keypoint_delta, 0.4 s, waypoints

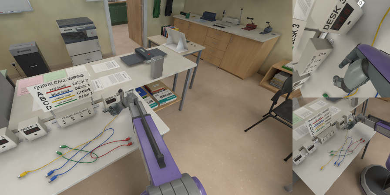R -294 713 654, -91 13 -40, -12 83 54, 9, tips 15 28 122, 15 67 123, 6 36 87, -8 31 78, -18 32 70. Base. Camera 828, 0 66 75, 100 0 0

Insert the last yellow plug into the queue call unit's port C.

R384486411521534474518520476t500500500i500500500m500500499r500500500l500500500
